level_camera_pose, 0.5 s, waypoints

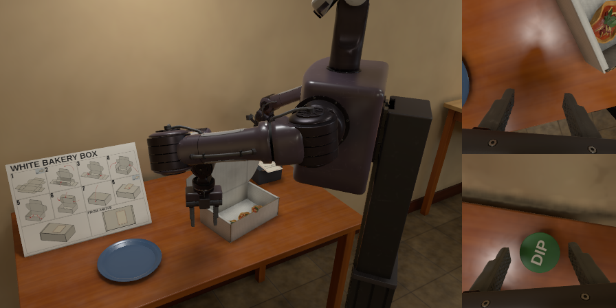R 116 821 1679, -23 94 24, 73 0 68, 72. L -70 754 1033, 0 100 0, 99 0 13, 60. Base. Camera 876, 1 44 90, 100 -2 0
R529705670477594524573500568072 L483689508500600500599500513060 B500500500

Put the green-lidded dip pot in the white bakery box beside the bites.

R529714670476594525573500568064 L482689508
